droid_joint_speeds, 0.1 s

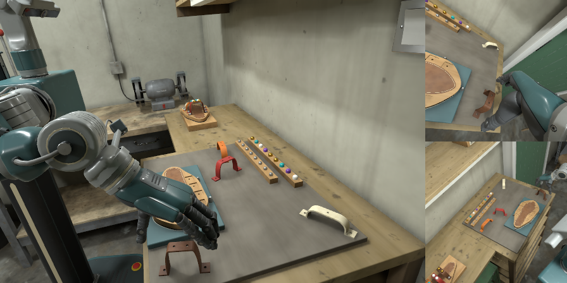R joints 105 94 -97 106 82 -62 15, 480 -448 97, 0 1 -100, 100 -1 0, 96, tips 15 -13 122, 21 105 124, 4 107 125, -12 108 121, -28 103 103. Torso joints 609. Base. Camera 560 -780 415, -1 91 -41, 100 -2 -8

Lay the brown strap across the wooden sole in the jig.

[-0.02, -0.02, -0.02, -0.04, 0.00, 0.04, -0.02, 0.00, 0.000, 0.000, 0.000, 0.000, 0.000, 0.000, 0.000, 0.000, 0.000, 0.000, 0.000, 0.000, 0.000, 0.000, 0.000, 0.000, 0.000, 0.000, 0.00]
